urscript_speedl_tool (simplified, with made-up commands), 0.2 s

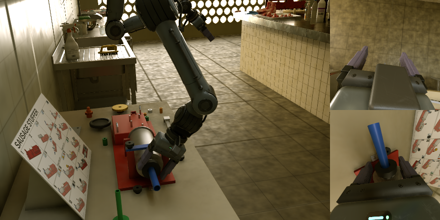R -62 569 927, -56 83 -2, -81 -56 -16, 74. L 218 296 1792, 62 77 18, 17 10 -98, 94. Base. Camera 643, -1 37 93, 100 4 0

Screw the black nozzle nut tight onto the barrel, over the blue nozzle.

right: speedl(in_tool([0.005, 0.001, -0.001, 0.85, 0.02, -0.09]), a=5)
right: rq_move(54)
left: speedl(in_tool([0.000, 0.000, 0.000, 0.00, 0.00, 0.00]), a=5)
left: rq_move(0)
set_base([0.000, 0.000, 0.00])
